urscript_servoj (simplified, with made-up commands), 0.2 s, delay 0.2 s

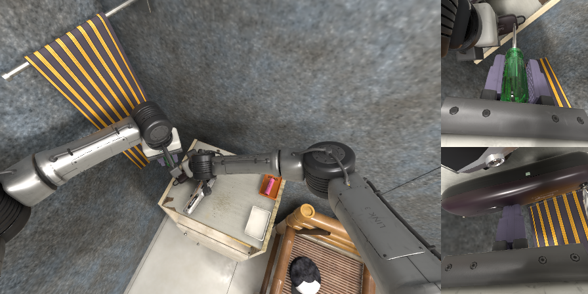R joints 65 12 -103 76 34 -48 67, 588 31 53, 53 24 -82, -41 91 0, 0. L joints 74 26 -87 91 76 -86 73, 544 92 196, -1 0 -100, -14 99 0, 28. Torso joints 534. Base. Head -10 60. Camera 226 -12 767, 49 -9 -87, -17 -98 0
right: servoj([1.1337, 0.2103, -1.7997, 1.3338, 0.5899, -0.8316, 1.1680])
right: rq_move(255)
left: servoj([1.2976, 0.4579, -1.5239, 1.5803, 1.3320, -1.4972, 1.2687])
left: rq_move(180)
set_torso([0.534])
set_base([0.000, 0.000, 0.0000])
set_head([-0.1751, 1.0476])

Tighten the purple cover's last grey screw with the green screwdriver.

right: servoj([1.1294, 0.2099, -1.8023, 1.3302, 0.5896, -0.8300, 1.1680])
left: servoj([1.2563, 0.4584, -1.4752, 1.5848, 1.2931, -1.5255, 1.9123])
left: rq_move(255)
set_base([0.000, 0.000, -0.0001])
